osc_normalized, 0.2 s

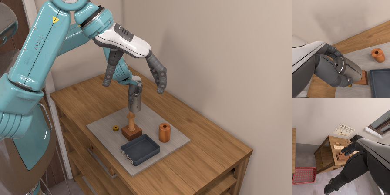R 533 -196 674, 0 0 -100, 100 0 0, 96, tips 15 -12 123, 21 106 124, 4 106 125. L 449 282 290, 0 0 -100, -23 -97 0, 50, tips 15 -13 124, 24 -77 125, 7 -77 125. Base. Camera 626 -704 1005, -10 81 -58, 99 12 -1

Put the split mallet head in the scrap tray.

[0.000, 0.000, 0.000, 0.000, 0.000, 0.000, -1.00, 0.000, 0.000, 0.000, 0.000, 0.000, 0.000, 0.000, 0.000, 0.000, 0.072, -0.143, -0.238, 0.000, 0.000, 0.000, 0.27, 0.000, 0.000, 0.000, 0.000, 0.000, 0.000, 0.000, 0.000, 0.000, 0.000, 0.000, 0.000]
